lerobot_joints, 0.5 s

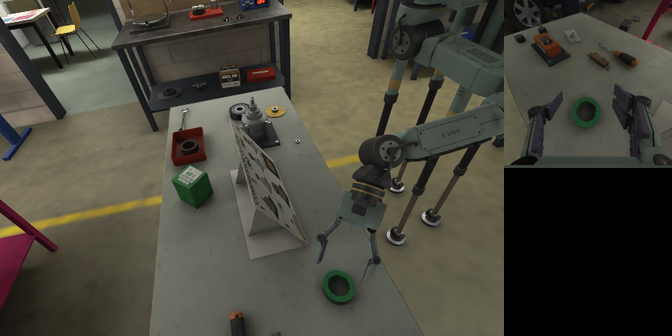R joints -89 88 94 97 136 54 -62, 780 462 101, 62 48 -62, 61 -79 0, 84. Torso joints 618. Base. Camera 984 651 638, -18 -70 -69, -93 35 -11
{"j1.pos": -88.9, "j2.pos": 88.0, "j3.pos": 94.0, "j4.pos": 96.8, "j5.pos": 136.3, "j6.pos": 54.2, "j7.pos": -61.6, "grip.pos": 70, "t1.pos": 618.4, "forward.pos": 0.0, "left.pos": 0.0, "turn_left.pos": 0.0}

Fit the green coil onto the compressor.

{"j1.pos": -88.2, "j2.pos": 84.1, "j3.pos": 96.9, "j4.pos": 95.7, "j5.pos": 143.0, "j6.pos": 53.7, "j7.pos": -66.3, "grip.pos": 70, "t1.pos": 617.9, "forward.pos": 0.0, "left.pos": 0.0, "turn_left.pos": 0.0}
